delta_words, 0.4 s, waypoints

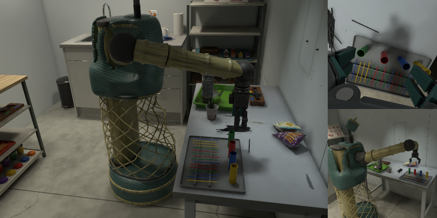R 309 592 1030, 1 100 0, -17 0 -99, 112. Base. Camera 778, -2 45 89, 100 4 0

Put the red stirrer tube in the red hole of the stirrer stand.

R left 14 down 41 near 7 tipaway 0 close 53 B500500500
